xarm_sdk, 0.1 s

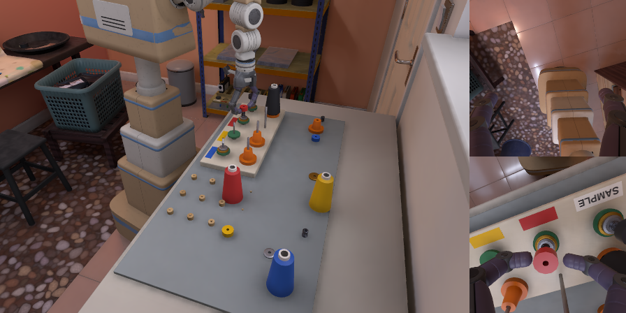R -69 -531 938, 0 0 -100, 99 -14 0, 34, tips 0 -26 130, 0 25 130. L 454 134 1057, 0 0 -100, 0 -100 0, 126, tips 0 75 146, 0 -74 147. Base. Camera -893 -1055 1480, 66 45 -60, 56 -83 0
right.set_servo_cartesian([-69.4, -530.7, 938.2, -179.7, -0.1, 82.2])
right.set_gripper_position(232)
right.move_thumb(0.0, -25.7, 130.0)
right.move_index(0.0, 25.4, 130.5)
left.set_servo_cartesian([454.2, 133.8, 1056.9, -179.9, -0.2, -0.2])
left.set_gripper_position(850)
left.move_thumb(0.0, 74.6, 146.0)
left.move_index(0.0, -74.1, 146.5)
base.move(0.0, 0.0, 0.0)

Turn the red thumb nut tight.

right.set_servo_cartesian([-69.5, -530.3, 938.2, -179.8, 0.1, 109.1])
right.move_thumb(0.0, -26.2, 130.0)
left.set_servo_cartesian([454.1, 133.6, 1057.0, -179.9, -0.2, -0.2])
base.move(0.1, 0.0, 0.0)
